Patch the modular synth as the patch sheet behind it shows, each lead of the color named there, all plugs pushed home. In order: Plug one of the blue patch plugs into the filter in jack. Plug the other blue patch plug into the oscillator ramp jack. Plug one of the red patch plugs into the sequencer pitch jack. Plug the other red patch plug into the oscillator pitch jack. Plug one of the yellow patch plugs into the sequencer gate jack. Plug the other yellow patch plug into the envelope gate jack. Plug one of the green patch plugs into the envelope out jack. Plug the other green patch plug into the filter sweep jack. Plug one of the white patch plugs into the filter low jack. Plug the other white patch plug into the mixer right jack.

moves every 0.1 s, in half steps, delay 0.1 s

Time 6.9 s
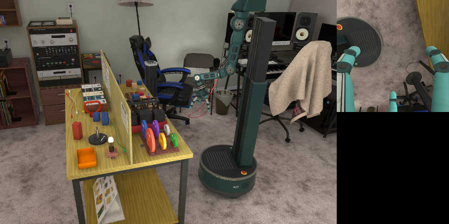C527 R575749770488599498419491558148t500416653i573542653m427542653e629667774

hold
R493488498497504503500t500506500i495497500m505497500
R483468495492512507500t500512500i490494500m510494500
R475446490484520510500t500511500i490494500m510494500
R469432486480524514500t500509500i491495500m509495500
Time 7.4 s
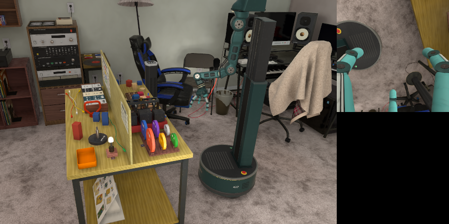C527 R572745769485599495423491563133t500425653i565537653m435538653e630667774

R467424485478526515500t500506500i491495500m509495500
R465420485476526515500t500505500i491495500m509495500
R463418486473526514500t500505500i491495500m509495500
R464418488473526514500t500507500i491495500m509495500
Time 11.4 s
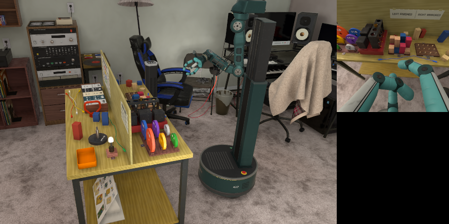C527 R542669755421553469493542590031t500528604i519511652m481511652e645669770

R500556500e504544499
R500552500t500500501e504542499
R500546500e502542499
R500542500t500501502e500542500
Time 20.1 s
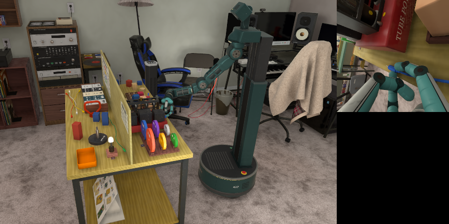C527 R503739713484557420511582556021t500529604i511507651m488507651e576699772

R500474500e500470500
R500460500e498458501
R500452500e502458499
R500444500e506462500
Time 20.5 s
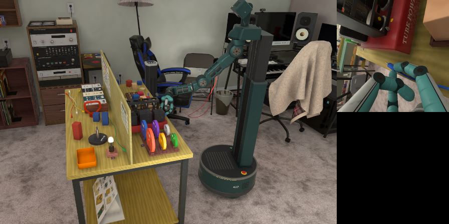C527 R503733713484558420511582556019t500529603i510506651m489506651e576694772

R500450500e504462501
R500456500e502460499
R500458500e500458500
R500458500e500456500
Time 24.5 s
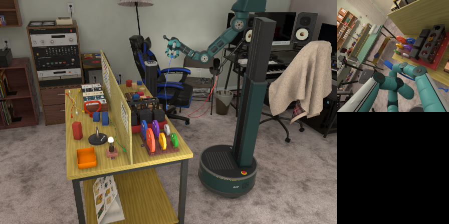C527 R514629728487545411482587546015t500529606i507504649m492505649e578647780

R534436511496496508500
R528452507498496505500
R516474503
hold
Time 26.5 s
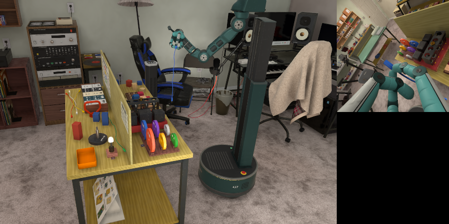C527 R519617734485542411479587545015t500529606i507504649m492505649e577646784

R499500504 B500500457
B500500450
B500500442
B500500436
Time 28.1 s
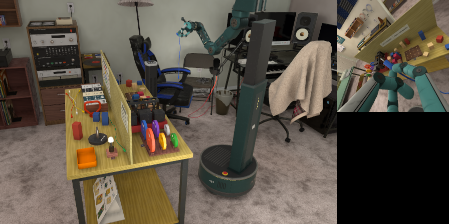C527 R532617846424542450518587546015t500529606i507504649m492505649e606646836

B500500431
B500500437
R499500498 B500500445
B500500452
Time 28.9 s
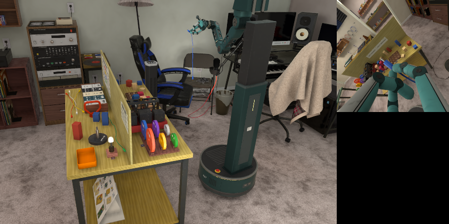C527 R559617879413542475531587539015t500529606i507504649m492505649e628646848

R497500497 B499500495
B496500498
B492500495
B486500491
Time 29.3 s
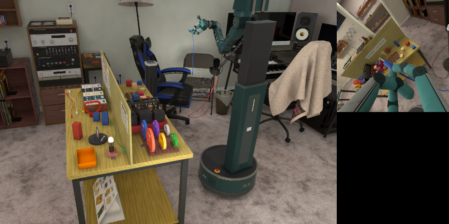C527 R560617879412542477532587538015t500529606i507504649m492505649e630646848

B479500487
B473500484
B468501481
B463501478
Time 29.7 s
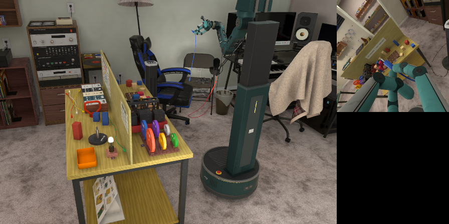C527 R568617875412542480533587537015t500529606i507504649m492505649e636646841

R502498499 B458501476
B453501473
B448501469
B444502467
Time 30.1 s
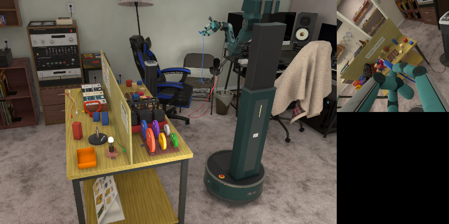C527 R584617865410542487536587534015t500529606i507504649m492505649e648646828

R502498495 B440502465
B436502463
B433502462
B430503458
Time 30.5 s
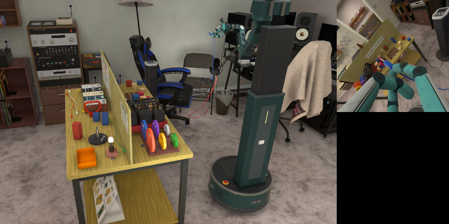C527 R604617848409542496539587531015t500529606i507504649m492505649e663646806

B428503457
B426503457
B424503457
B422504454
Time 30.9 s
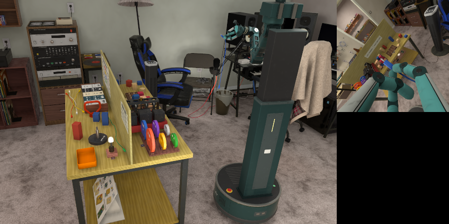C527 R626617827410542507543587525015t500529606i507504649m492505649e679646777

B422504454
B421504455
B422503456
B422503456
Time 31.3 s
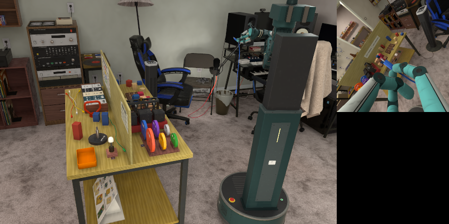C527 R646617800411542519546587520015t500529606i507504649m492505649e692646745

B423504455
B424504455
B426503458
B428503461
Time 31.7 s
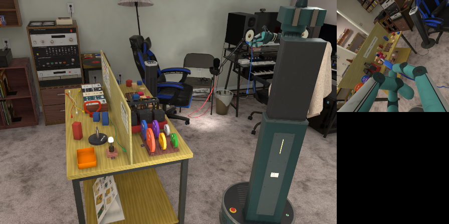C527 R662617772415542531548587513015t500529606i507504649m492505649e701646710

B431503460
B434503461
B437503465
B441502467
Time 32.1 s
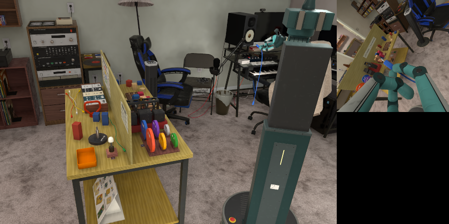C527 R673616745419542540549587508015t500529606i507504649m492505649e704646679

B445502469
B449502471
B454502473
B459501478
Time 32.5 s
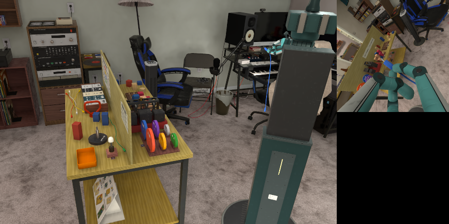C527 R680616723423542548550587503015t500529606i507504649m492505649e705646653

B464501481
R499502504 B469501484
B475501486
B481501491
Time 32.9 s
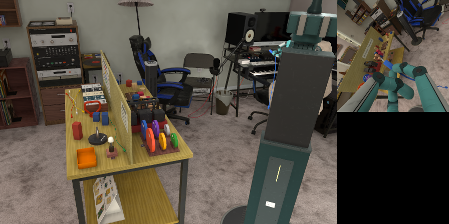C527 R683616708426542552550587500015t500529606i507504649m492505649e704646636

R499502504 B486501494
B492501496
B497501498
B496501496
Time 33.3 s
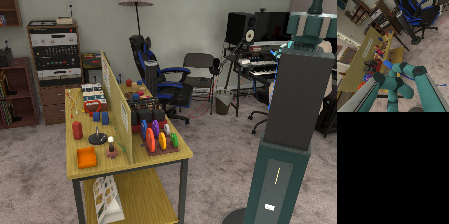C527 R682616703427542553550587500015t500529606i507504649m492505649e702646630

B491501492
B484501488
R498494490502500499500 B478501487
B471501486
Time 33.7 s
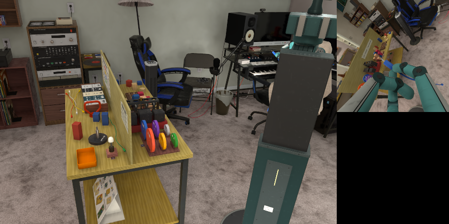C527 R686617700428542555550587498015t500529606i507504649m492505649e702646626

R497496492 B466501485
B461501482
B456501479
R500500500 B451501476
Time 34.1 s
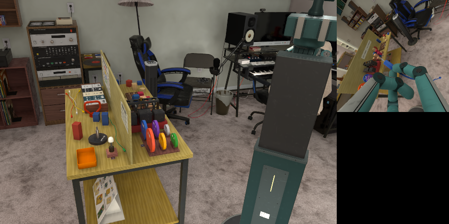C527 R688617684432542560550587495015t500529606i507504649m492505649e700646611

B446501472
B442501468
B438501465
B434501462
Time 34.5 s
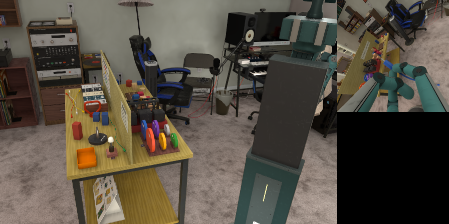C527 R688617661438542566549587491015t500529606i507504649m492505649e694646588

B431502459
B429502456
B426502455
R499500498 B424502454
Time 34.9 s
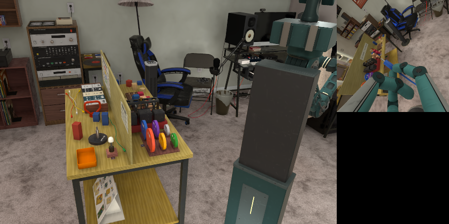C527 R686617631446542573547587485015t500529606i507504649m492505649e684646559

B423503451
B423503450
B422503451
B422503452
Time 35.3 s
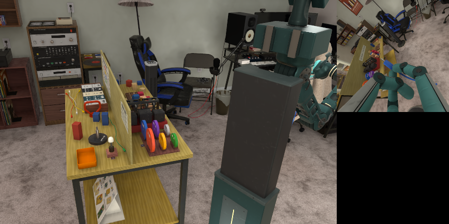C527 R680617599457542580545587479015t500529606i507504649m492505649e668646527

B422503451
B424503452
B425503453
B427503454
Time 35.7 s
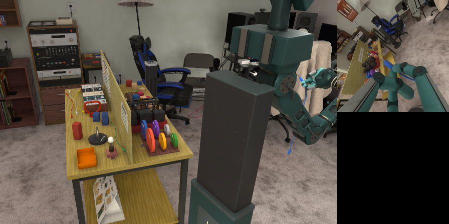C527 R670617567468542585542587473015t500529606i507504649m492505649e648646498

B429503456
B432503458
B436503460
B440503463
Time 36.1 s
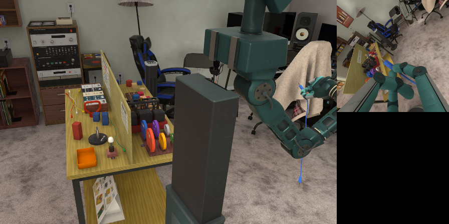C527 R657617540479542588538587467015t500529606i507504649m492505649e626646474

R501500504 B443502466
B447502470
B452502472
B458502474
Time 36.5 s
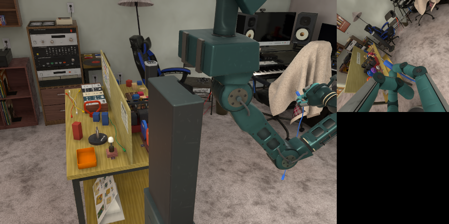C527 R644616520488542590534587464015t500529606i507504649m492505649e606646457

B464501479
B469501482
R504502505 B474501486
B480501489
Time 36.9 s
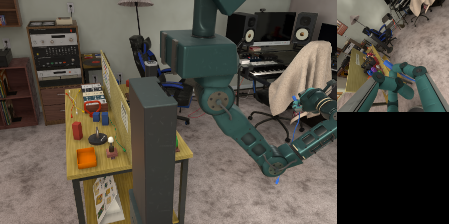C527 R635616508494542590532587462015t500529606i507504649m492505649e592646446

B486501493
R503502501 B492501495
hold
B497501496
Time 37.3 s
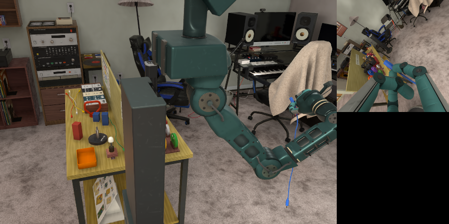C527 R631616505496542591531587461015t500529606i507504649m492505649e586646443

B493501492
B487501488
B482501487
B477501486
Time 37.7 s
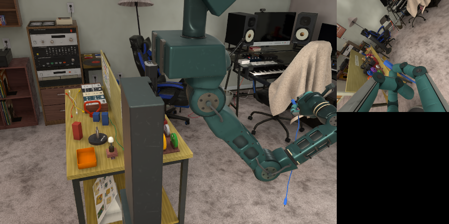C527 R631617501498542591530587460015t500529606i507504649m492505649e584646441

B473501484
B469501481
B465501478
R500500500 B461501476
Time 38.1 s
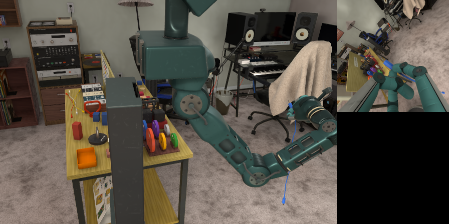C527 R623617490504542591527587458015t500529606i507504649m492505649e574646433

B457501473
B453501469
R495498498 B449501465
B445502461
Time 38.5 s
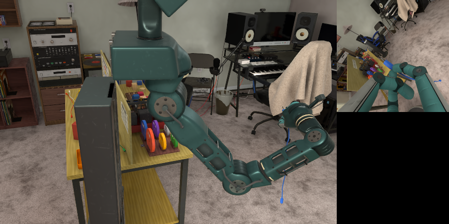C527 R610617475512542590523587456015t500529606i507504649m492505649e556646424

B442502458
B439502456
B436502454
B433502450
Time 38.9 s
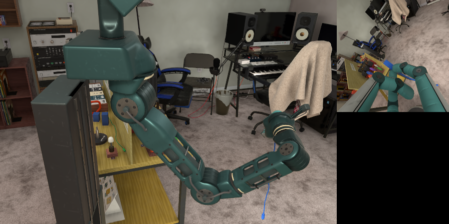C527 R590617457524542587518587453015t500529606i507504649m492505649e531646414

B431503448
R498498501 B429503446
B427503444
B425504443
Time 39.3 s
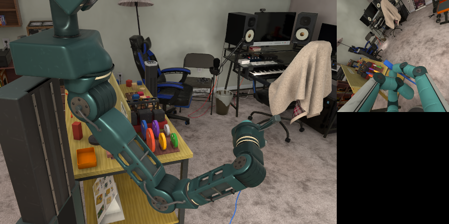C527 R564617439537542583510587451015t500529606i507504649m492505649e500646405

B423504440
B422504440
B421504440
B421505438
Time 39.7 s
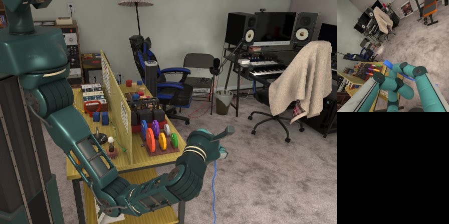C527 R533617424550542575502587450015t500529606i507504649m492505649e464646402

B421505439
B421505440
B421504441
B421505440
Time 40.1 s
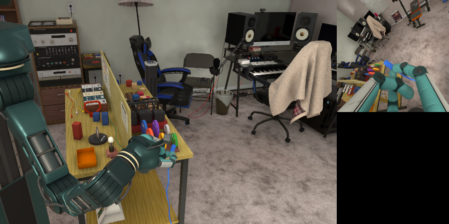C527 R498617414563542565493587451015t500529606i507504649m492505649e427646404

B422505441
B423505442
B424504445
B426504445
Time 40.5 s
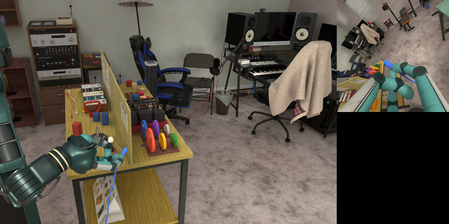C527 R462617410573542553485587453015t500529606i507504649m492505649e391646413

B428504446
B430504447
B432504450
B434503453
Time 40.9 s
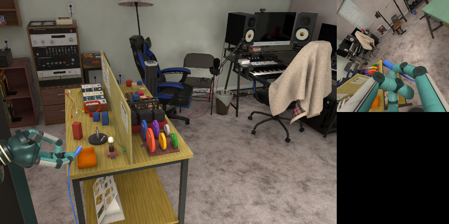C527 R430617412581542541477587456015t500529606i507504649m492505649e359646427

B438503456
B441503458
B444502459
R504502499 B447502463
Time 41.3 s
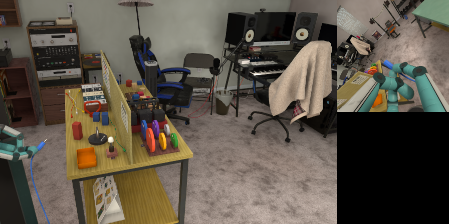C527 R402616419586542529471587459015t500529606i507504649m492505649e333646443

B451502465
B455502467
B459501472
B463501476
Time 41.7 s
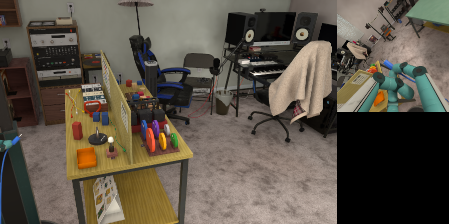C527 R381616426589542520467587462015t500529606i507504649m492505649e315646458

B467501478
R504502499 B471500481
B476500485
R504500499 B480500488
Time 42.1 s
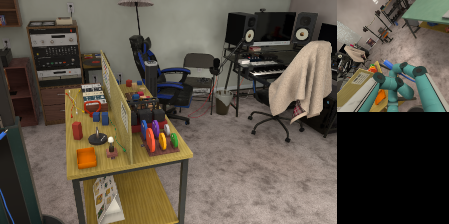C527 R369617433590542514465587465015t500529606i507504649m492505649e304646470

B485500488
B489500492
B494500494
hold
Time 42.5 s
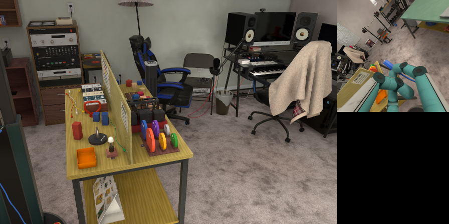C527 R364616436590542511464587466015t500529606i507504649m492505649e300646476

hold
hold
hold
hold
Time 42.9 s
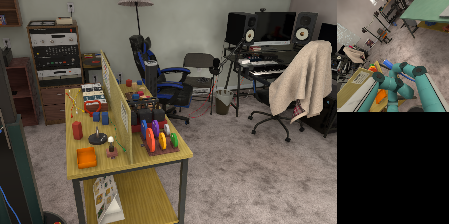C527 R364617436590542511464587466015t500529606i507504649m492505649e299646476

hold
hold
hold
hold
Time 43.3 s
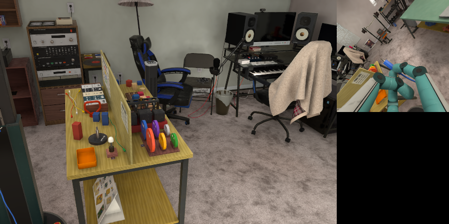C527 R364617436590542511463587466015t500529606i507504649m492505649e299646476

hold
hold
hold
hold
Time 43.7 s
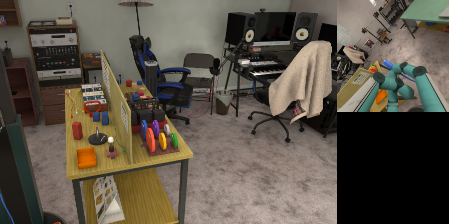C527 R364617436590542511463587466015t500529606i507504649m492505649e299646476

hold
hold
hold
B497500500
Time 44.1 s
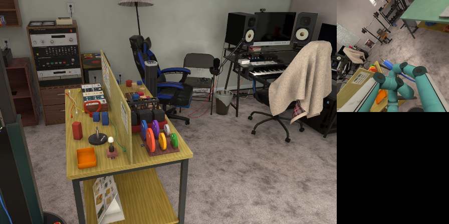C527 R364617436590542511463587466015t500529606i507504649m492505649e299646476

B491500499
B483500499
B474500499
B465500500
